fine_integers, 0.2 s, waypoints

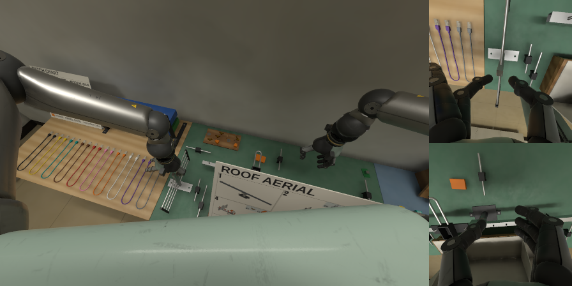R 389 -436 233, -1 1 -100, -35 -94 -1, 52, tips 0 -35 144, 23 34 146, 0 34 146, -23 34 146. L 382 155 200, 3 7 -100, -32 -94 -8, 28, tips 0 24 144, 23 -101 131, 0 -22 147, -23 -101 131. Base. Camera 123 -7 845, 52 -3 -85, -7 -100 0
38858,-43567,23271,-30832,5568,115,5170,0,-3526,14435,2303,3401,14609,0,3414,14643,-2303,3372,14628,38212,15521,20015,-30251,4977,-255,2796,0,2382,14441,2303,-10100,13067,0,-2183,14672,-2303,-10100,13067,0,0,0

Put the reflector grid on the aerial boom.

38868,-43567,23264,-30834,5572,115,5190,0,-3523,14443,2303,3338,14610,0,3399,14644,-2303,3358,14625,38240,15728,18462,-30222,5109,-243,2422,0,2369,14446,2303,-10304,12876,0,-1783,14572,-2303,-10304,12875,0,0,2
